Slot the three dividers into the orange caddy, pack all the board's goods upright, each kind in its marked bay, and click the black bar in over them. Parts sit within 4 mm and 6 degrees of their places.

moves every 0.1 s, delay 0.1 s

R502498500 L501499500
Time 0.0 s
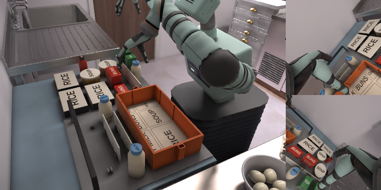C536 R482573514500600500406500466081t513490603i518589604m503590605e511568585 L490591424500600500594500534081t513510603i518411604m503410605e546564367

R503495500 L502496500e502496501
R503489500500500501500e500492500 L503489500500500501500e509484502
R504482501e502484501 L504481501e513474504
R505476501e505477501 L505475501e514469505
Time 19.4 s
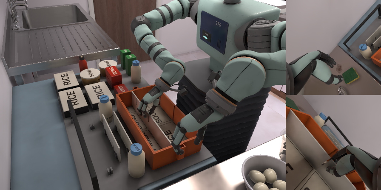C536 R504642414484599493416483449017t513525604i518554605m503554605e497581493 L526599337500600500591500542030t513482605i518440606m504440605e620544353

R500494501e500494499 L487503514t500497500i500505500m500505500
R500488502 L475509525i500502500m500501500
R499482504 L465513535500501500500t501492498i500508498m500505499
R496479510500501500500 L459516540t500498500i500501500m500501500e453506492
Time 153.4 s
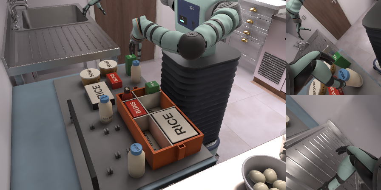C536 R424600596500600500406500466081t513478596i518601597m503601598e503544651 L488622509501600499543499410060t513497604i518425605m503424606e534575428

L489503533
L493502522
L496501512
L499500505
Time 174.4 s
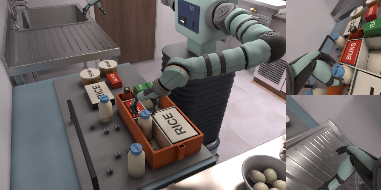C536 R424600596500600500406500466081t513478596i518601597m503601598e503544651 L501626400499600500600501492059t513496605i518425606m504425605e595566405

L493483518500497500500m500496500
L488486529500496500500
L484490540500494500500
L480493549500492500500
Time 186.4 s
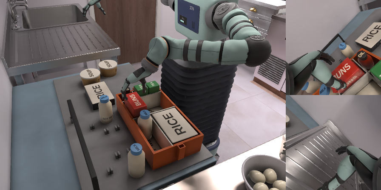C536 R424600596500600499406500466081t513478596i518601597m503601598e503544651 L491621419499600504590499543065t513500604i518422605m503422605e584570405

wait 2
Lt500501500i500498500m501499500
Lt500508499i500489497m500494499
Lt499520495i500478492m500483495
Lt500527488i500473487m500475491
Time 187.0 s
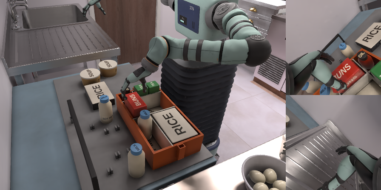C536 R424600596500600499406500466081t513478596i518601597m503601598e503544651 L491621419499600504590499543081t513508604i518412603m503416604e584570405

Lt500524486i500478487m500476489
Lt500514488m500482489
Lm500490493
hold
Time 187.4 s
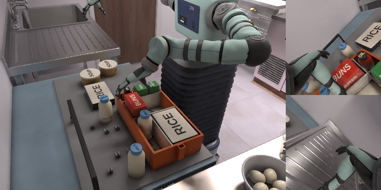C536 R424600596500600499406500466081t513478596i518601597m503601598e503544651 L491621419499600504590499543081t513531590i518391590m503391592e584570405

hold
L495499508500502500500t500496504i500505504m500505504
L488500517500504500500
L478501530500507501500t500496504i500505504m500505504
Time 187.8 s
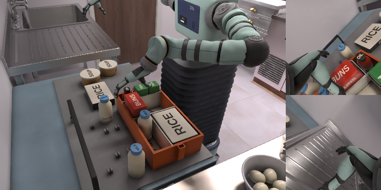C536 R424600596500600500406500466081t513478596i518601597m503601598e503544651 L489621423499600504592499540081t512528592i518394593m503393594e581572405

L468503542499509501500m500503502
L463503549499511501500t500498502
L461503552499512501500t501500500m501500500
L461505552499512502500t500497501i500504502m500502501
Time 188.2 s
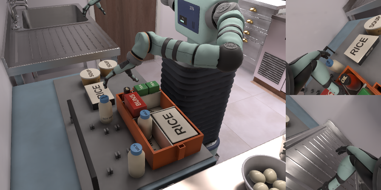C536 R424600596500600500406500466081t513478596i518601597m503601598e503544651 L473623443499600503597500525081t513526594i518396594m503395595e561580411

L462507552499511502500t500499500i499500500m500499500
L462509552499511502500t500495503i500503502m500502501
L462510551499511502500t500491505i500506503m500504501
L462512550500512503500t500487506i500509504m500506502e460510537
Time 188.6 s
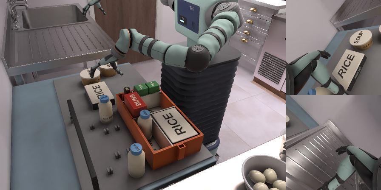C536 R424600596500600500406500466081t513478596i518601597m503601598e503544651 L455628466498600502600502508081t513521596i518399597m503397596e541586424

L463514550500512503500t500504498i500497499m500499500
L464514548499511503500i500494497
L466514546499510502500m500496499
L471512539500509502500
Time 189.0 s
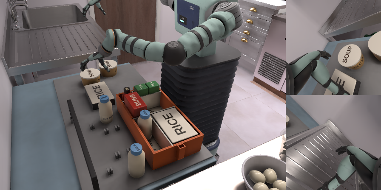C536 R424600596500600499406500466081t513478596i518601597m503601598e503544651 L438635488497600501600503491081t513524595i518397596m503397596e525589444

L477509530500507503500
L485505520500505503500
L492503511
L497501504500501501500
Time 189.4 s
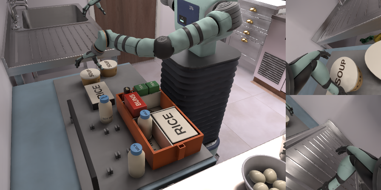C536 R424600596500600499406500466081t513478596i518601597m503601598e503544651 L431638498495600502598505483081t513525595i518397595m503396596e520590456

hold
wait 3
L502498499
hold
hold
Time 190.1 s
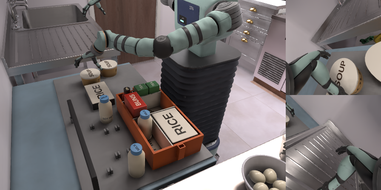C536 R424600596500600499406500466081t513478596i518601597m503601598e503544651 L430638498495600501598506482081t513525595i518397595m503396596e520590456

hold
L502501499
L502504499
L502507500
L502511500
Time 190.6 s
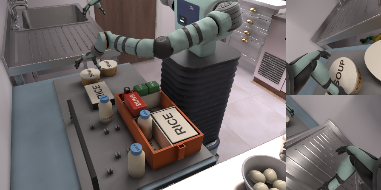C536 R424600596500600499406500466081t513478596i518601597m503601598e503544651 L430641498495600501598506482081t513525595i518397595m503396596e520591457

L502513499
L502513499
L502509500
L501505500
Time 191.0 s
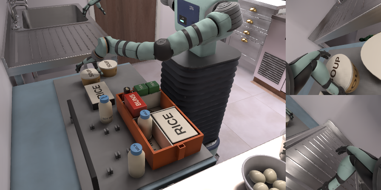C536 R424600596500600499406500466081t513478596i518601597m503601598e503544651 L430647498495600501598505482081t513525595i518397595m503396596e521594458

L501502500
hold
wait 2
Lt500495503i500505503m500506504
Lt500489507i500510507m500511507
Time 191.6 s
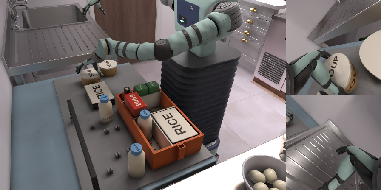C536 R424600596500600499406500466081t513478596i518601597m503601598e503544651 L430648498495600501598506482081t513525595i518397595m503396596e521594459

Li500507505m500507504
Lt500496502i500500499m500499498
hold
Lt500495501i500504501m500502500
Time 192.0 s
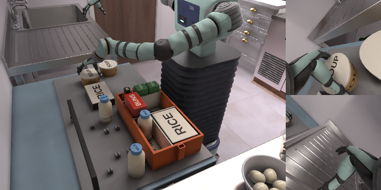C536 R424600596500600499406500466081t513478596i518601597m503601598e503544651 L430647498495600501598505482081t513520599i518401598m503402600e521594459

Lt500493503
Lt500492503i500505503
Lt500493503i500505503
Lt500492503i499506503m500503501
Lt500491503i499507503
Lt500490503i499508503m500504502
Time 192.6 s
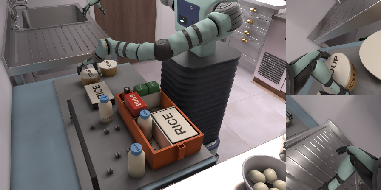C536 R424600596500600499406500466081t513478596i518601597m503601598e503544651 L430647498494600502598506482081t513515600i518403599m503403601e521594459

Lt500489503i500509503m500505502
Lt500488504i500510504m500506502
Lt500487504i499511504
Lt500485504m500506502
Lt501484504i499512504m500507502
L502498499t501483504i499513504
L502497499t501482505m500508502
L502494499t500481505i499514505
L502491500
L502483500t499478505i499515505m501508502
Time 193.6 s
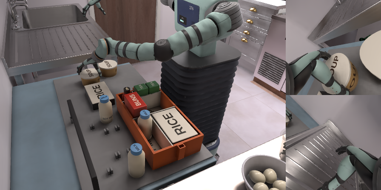C536 R424600596500600499406500466081t513478596i518601597m503601598e503544651 L430647498494600501598506482081t513515601i518403600m503404602e521594458

L503474499
L505468497t500476505i499517505m501509502e498485489
L509467494e501484484
L514470489500501500500t500474504i499518505m501510501e505488480
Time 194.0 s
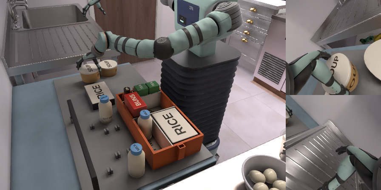C536 R424600596500600499406500466081t513478596i518601597m503601598e503544651 L432636497494600501598506482081t513514601i518403600m503404602e521589452

L519472485e509490475
L525476481500501500500e514492470
L530479476500502500500e519493467
L533481473e524493465
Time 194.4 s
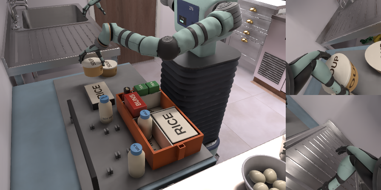C536 R424600596500600499406500466081t513478596i518601597m503601598e503544651 L440626490494600501598506481081t513514601i518404600m503404601e527585438

L535483472500502499500e526493466
L536484471501503499500e528492467
L536484471
L537485471500502499500
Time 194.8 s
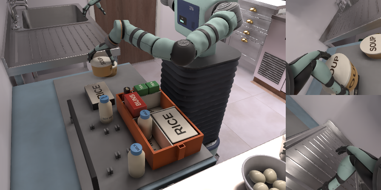C536 R424600596500600499406500466081t513478596i518601597m503601598e503544651 L455619478494600502597507478081t513513601i518403600m503404601e540582423

L537485470500503499500
L537486470t501476504i498520505m500512502
L537487470500502499500
L536488470500502499500
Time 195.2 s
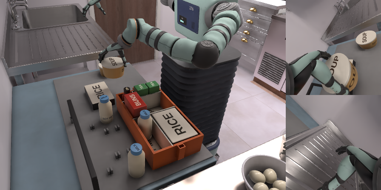C536 R424600596500600499406500466081t513478596i518601597m503601598e503544651 L471614465494600502597506475081t513513601i518403599m503403601e557577412

L537489470500502499500
L537490470500502499500
L537491470500502499500
L537492470500502500500t498476504m502512502
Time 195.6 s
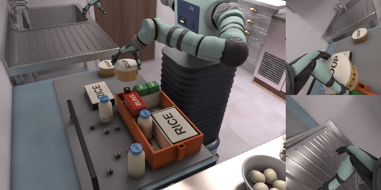C536 R424600596500600499406500466081t513478596i518601597m503601598e503544651 L486610452494600502596506472081t514513601i517403599m503404601e577570406

L537492470500503500500
L536493471
L534495473500502499500
L529500476
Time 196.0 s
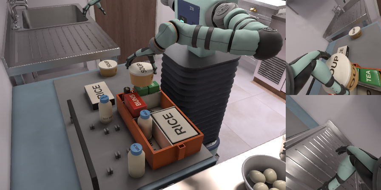C536 R424600596500600499406500466081t513478596i518601597m503601598e503544651 L502608439494600502595506468081t513514601i518404600m503404601e598561406

L524505480500501499500
L519511485
L513517490500501500500
L508521494
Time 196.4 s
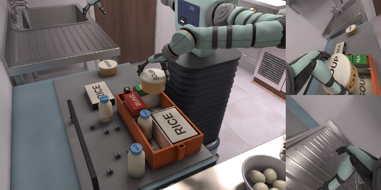C536 R424600596500600499406500466081t513478596i518601597m503601598e503544651 L511612431495600502594506467081t512514601i518404600m503404601e606556408

L504522498
L502519500
L502512500
L502505501
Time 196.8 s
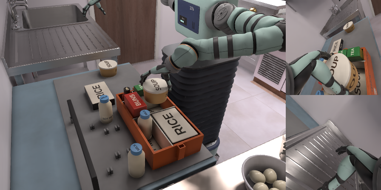C536 R424600596500600500406500466081t513478596i518601597m503601598e503544651 L513622430495600502594506466081t512514601i518404600m503404601e606560408

L501500501
Lt501475504m501511502
hold
hold
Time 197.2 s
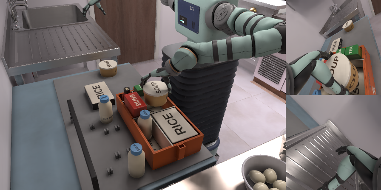C536 R424600596500600500406500466081t513478596i518601597m503601598e503544651 L513623430495600502594506466081t512514601i518404600m503404601e605560407

hold
hold
L501497502
hold
